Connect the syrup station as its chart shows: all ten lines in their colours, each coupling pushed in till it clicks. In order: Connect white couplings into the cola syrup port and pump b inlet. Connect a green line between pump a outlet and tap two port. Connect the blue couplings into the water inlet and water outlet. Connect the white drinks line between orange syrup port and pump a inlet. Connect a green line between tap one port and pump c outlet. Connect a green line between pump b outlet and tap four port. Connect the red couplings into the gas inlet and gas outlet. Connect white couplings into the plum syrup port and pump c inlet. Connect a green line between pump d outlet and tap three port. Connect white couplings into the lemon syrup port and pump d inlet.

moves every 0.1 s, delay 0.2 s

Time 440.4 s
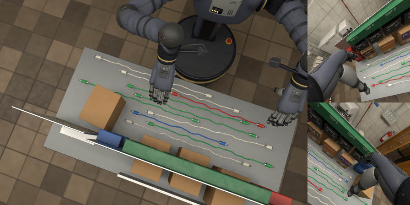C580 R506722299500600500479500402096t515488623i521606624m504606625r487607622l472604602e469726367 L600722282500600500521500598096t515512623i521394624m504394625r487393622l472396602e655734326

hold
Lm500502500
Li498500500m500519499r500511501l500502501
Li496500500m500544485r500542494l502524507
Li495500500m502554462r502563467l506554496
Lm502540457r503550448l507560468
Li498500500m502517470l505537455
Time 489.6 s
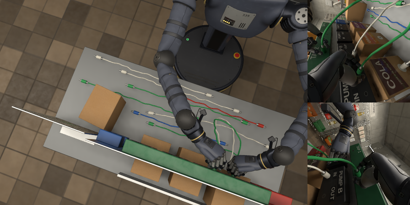C580 R554750228513565425582450471013t516527624i516567625m506543568r490541561l478540556e505763337 L580779218479574437595500468015t515474624i515432625m507457573r490459563l479460557e662759297

R503480539501501500500m500500502 L513478535
R506479542m500500502r500500502 L517477538t500499500r500501501l501501501
R512479543m500500502r500500502l500500501 L525479538t501490498i501508498m500500499r500500499l501500500e538489517
R514481544501501500500m500500502r500500502 L528483541501499500500t500495500i500504500m499499501r500500501l500500501e540490521
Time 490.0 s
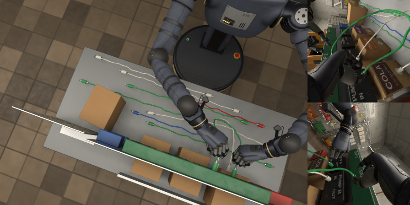C580 R555743241512565425581450469014t515526624i515568625m506543571r490541563l478540558e498765341 L585771231479574436595500469015t515474624i516433625m507457574r490459565l478461559e672758300

R512485544501502500500m500500502 L524486545500498500500t500494501i500507501e536492522
R501494538502506501500m500501502r500499501l501499501 L514494547500497500500t500497500i500502500m500499500r500501500l500500499e530495521
R482509527504512503500 L501506544500494500500t499501500i499500500m500500501r500501500l501500500e522498517
R467521517506516504500 L492515538500493500500t499497500i500503500m500501500
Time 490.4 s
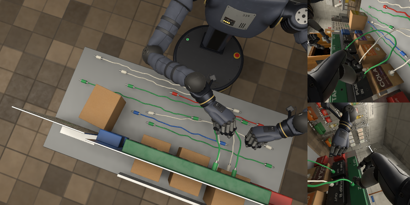C580 R559736260509566425580451467014t515526624i515568625m506543573r490541565l478540559e492766344 L596764249481574435596500471005t516467624i516439625m506456574r490459566l478461560e688754308

R461526512506517504500 L490515530500493500500i500501501l500500501
R461527510506518504500 L492513524500494500500i500503500r500499500
R461527510506518505500 L493512522499495500500t501497499i501504499
R462527511506518505500 L492514524499494500500t502486495i503515495m500500498r500499498l500500498
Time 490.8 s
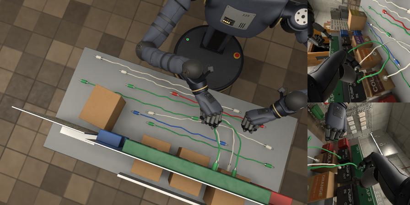C580 R547743267492571430574457448014t515526624i515568625m507544574r490540566l479539560e485769351 L594769263487573433598500480001t515465624i516441625m506457574r490460566l479461559e694754313

R462527511506518505500 L489518529499493499500t500498500i500502500m500499500r499500500l501500500
R461528510506518505500 L486521532499491499500t501491497i501508497m500500498r500500499l500500499
R461529509506518504500 L483523529499490500500t500503502i499497502m500500501r500500501l500500501
R463529509506518504500 L480525524499490500500t500501500i499500500m501500500r500500499l500500499
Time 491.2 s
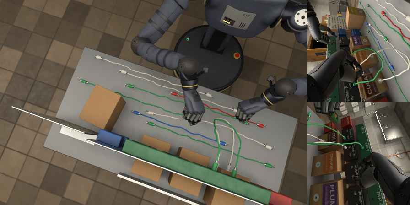C580 R527757273466575443557468424014t515526624i515568625m507544574r490540566l479539560e479773358 L590777276495572431600499491000t515460623i517447624m506457573r490460565l479461559e693757313

R464530509506518505500 L478526519498490500500t499503501i499497501m500500502r500500501l500500501
R464531508505518505500 L477527518498490500500m500500501
R465531508505518505500 L479527519498489500500t500501501
R466531508506518505500 L482526519498490500500
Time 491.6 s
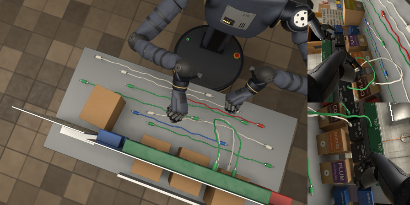C580 R510770278449576461536478409014t515526624i515568625m507544574r490540566l479539560e475776364 L581787285505571429600499506000t515461624i516445625m506457574r490460565l478461559e682768307

R467532508506518504500 L486524519498491500500
R467533508506518504500 L490520515499492500500e471519501
R467534507506518505500 L493513510499494499500e481511499
R467534507505518505500 L495509506499496499500
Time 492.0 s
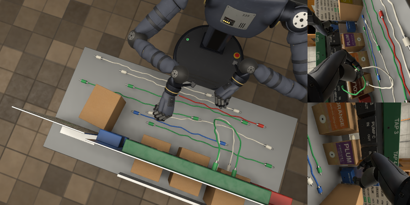C580 R495784282436575483512487401014t515526624i515568625m507544574r490540566l479539560e474780369 L575798293515569429598500520000t515462625i516444625m506457574r490460566l478461560e666780306

R468534507505517505500 L496507504500497500500
R468535507506517504500e501505502 L491513501500495500500t500501500i500499500
R468537507506517504500 L481524498498491500500
R472537506504515504500 L474530490498490500500t500504500i500496500
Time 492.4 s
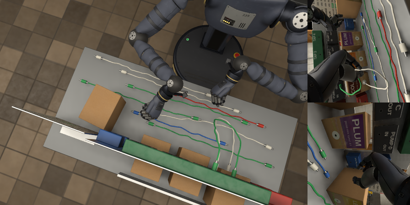C580 R480798286430571507486495401014t515526624i515568625m507544574r490540566l479539560e475784371 L572802296520569430596499527000t515462625i516444625m506457574r490460566l478461560e659785306

R481535504503510503500 L474524476499493500500
R491528502 L478516465499496500500t500506500i499495500
R498518500500501501500 L483509459t500504500i499496500e492491494
R500512500 L485505458t500506500i499494500
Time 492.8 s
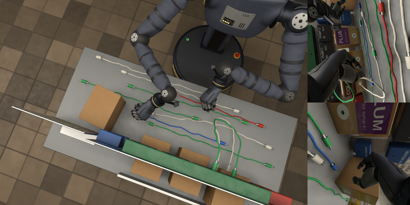C580 R470814289430567524468501405014t515526624i515568625m507544574r490540566l479539560e476787372 L562813289529567432592500539002t515465625i516441625m506457574r490460566l478461560e648791308

R500511500 L486503457t500504500
R500510500 L487503460t500504500i500495500
R500508500 L489502465
R500506500 L493502476t500502500
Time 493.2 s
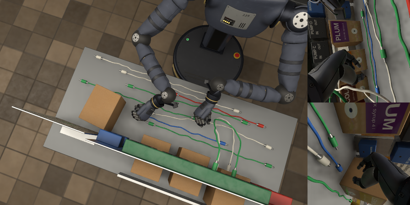C580 R470819289429566524467500405014t515526624i515568625m507544574r490540566l479539560e478789373 L556816271530567432592499540011t515472625i515435625m506457574r490460566l478461560e644788305

L497500488
hold
hold
hold
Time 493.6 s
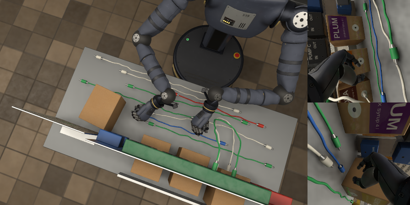C580 R469821289429566524467500405014t515526624i515568625m507544574r490540566l479539560e478790373 L553817262529567432592500539014t515474624i515433625m506457574r490460566l478461560e641786304

R501511500500500499500
R502522500
R502526500
R501525499
R501523500
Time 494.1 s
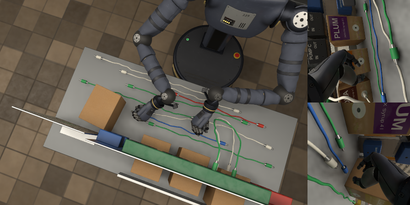C580 R470826289430567524467500405014t515526624i515568625m507544574r490540566l479539560e479792374 L553816263529567432592500539014t515474624i515433625m506457574r490460566l478461560e641786304

R500517500
R500509500
hold
R500500501500500499500
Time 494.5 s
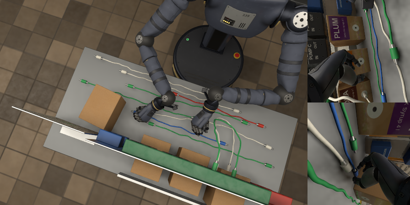C580 R470835289430567524467500405014t515526624i515568625m507544574r490540566l479539560e482795374 L553816263529567432592500539014t515474624i515433625m506457574r490460566l478461560e641786304

R500500501t500504500i500497500
R500500500t500505500i500496500
hold
Rt500501500
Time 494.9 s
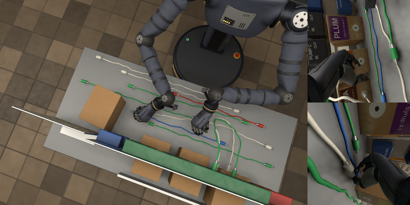C580 R470836289430568524467501405013t515527624i515567625m507544574r490540566l479539560e482795375 L553816263529567432592500539014t515474624i515433625m506457574r490460566l478461560e641786304

Rt501507498i501493498m500500499l500500499
Rt502516495i503484495m500500497r500500497l500500498
Rt500501500i500499500m499500500r500500501l500501500
Rt500510497i501491497m500500499r500500499l500501499
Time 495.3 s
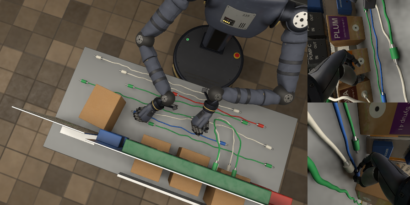C580 R470836289431568524467501405007t515532624i515563625m507544574r490540566l479539560e482795374 L553816263529567432592500539014t515474624i515433625m506457574r490460566l478461560e641786304

Rt502520493i503481493m500500497r500501498l500500498
Rt503523491i504478491r500500497l501500497
Rt502522492i503480492m500500497r500500497
R500501500t502520493i503481493m500500497r500500497l501501498
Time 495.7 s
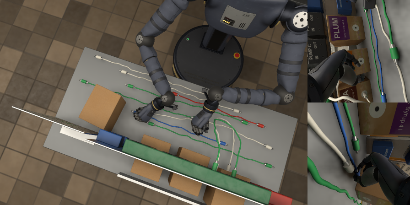C580 R470836289431568524467501405004t515534624i516561624m506544572r490540564l479539558e482795374 L553816263529567432592500539014t515474624i515433625m506457574r490460566l478461560e641786304

R500502500t503523491i504479491m500500497l500500498
Rt503525489i505476489m500500497r500500497l500500498
R501502500500500500500t503527489i504474489m500500497l500500498
Rm500500497r500501497l500501498
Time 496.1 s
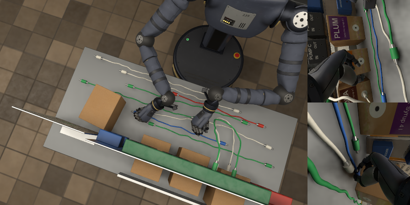C580 R470836289430567524467500406003t515534624i517561624m506544567r490540561l479540555e482795374 L553816263529567431592500539014t515474624i515433625m506457574r490460566l478461560e641786304

Rl500501498
Rm500501498
Rr499501499l500501499
hold
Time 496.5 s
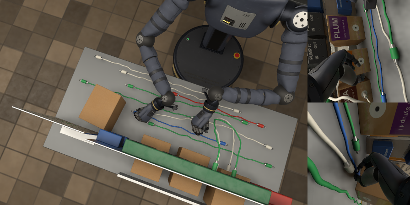C580 R470837289430567524467500406003t515534624i516561625m507544563r490541557l478541552e482795374 L553816263529567431592500539014t515474624i515433625m506457574r490460566l478461560e641786304

hold
R497489506t504527488r500502499e491494504 L500500501
R493478513e484490509 L502500505500498500500
R487476521500503500500 L507499521500492500500
R485482528500505500500 L511499538500487500500e490511507
R482487532500506500500 L513500545500485500500e486513509
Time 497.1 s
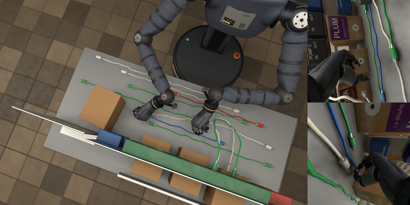C580 R469832291430567524467500405003t515534624i515561625m507545563r490543556l478542551e479793376 L554817263530567432592500540014t515474624i515433625m506457574r490460566l478461560e641786304

R480491534501507500500 L512500541500483500500e482514510
R480494535501507500500 L508500529500482499500
R480495535500507501500 L504500514500482499500
R482497532500507501500 L496500492501482499500
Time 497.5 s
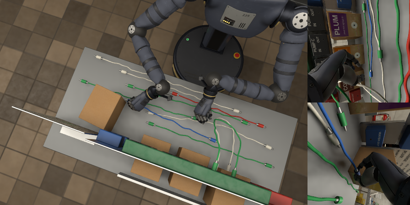C580 R462826304433568530460500409003t515535624i515561625m507545563r490543556l478542551e472791386 L559816280543567440581501558014t515474624i515433625m506457574r490460566l478461560e637792308

R485498527501505500500 L489500472500481500500
R489499519501504500500 L485500459500482500500
R492500514500503500500 L485500457500485500500
R494500511500502500500 L488500463500488500500
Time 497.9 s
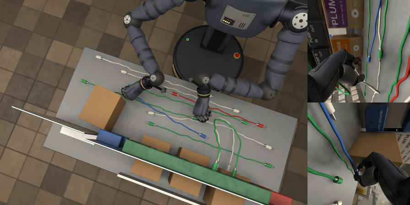C580 R455825317435567535452500412003t515535624i515561625m507545563r490543556l478542551e466788397 L559816281556567452565500576014t515474624i515433625m506457574r490460566l478461560e625793311

R495500508500502500500 L491500472499492500500
R498500504 L494499485499496501500
hold
L500500499
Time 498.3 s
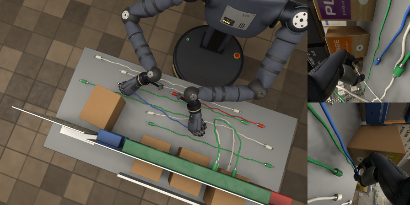C580 R451825323437567538449500414003t515535624i515561625m507545563r490543556l478542551e465787401 L554817263566567466546499589014t515474624i515433625m506457574r490460566l478461560e613788311

hold
hold
hold
hold
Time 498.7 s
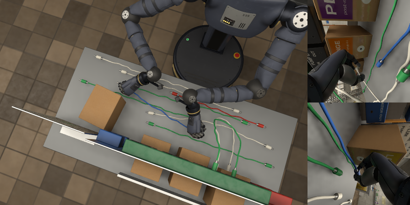C580 R451825324437567538448500414003t515535624i515561625m507545563r490543556l478542551e465787401 L553816262566567466545500589014t515474624i515433625m506457574r490460566l478461560e612787311

hold
Rt504526489i505474488 L498514500500501500500e500501502
L497529500500502499500e499506505
L497536500500502499500
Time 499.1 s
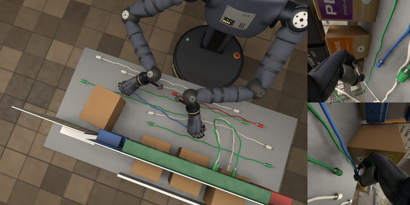C580 R451825324437567538448500414003t515535624i515561625m507545563r490543556l478542551e465787401 L553816262566567466546500589014t515474624i515433625m506457574r490460566l478461560e612788311

L497535500500502500500
L498530501500502501500e499505505
R500499501 L499522501e499499500
L501512500e499498498
